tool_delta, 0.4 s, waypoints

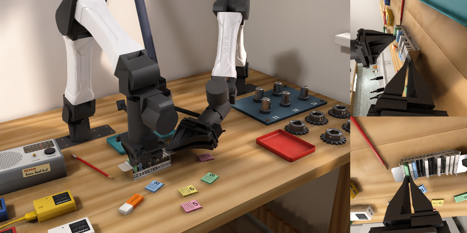R -115 505 797, -4 100 4, 83 1 56, 5. L -28 516 875, -60 40 -70, 28 92 29, 6. Camera 1347, -1 44 90, 100 3 0

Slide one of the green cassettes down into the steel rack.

R500499499501500500515 L500500500500500500496
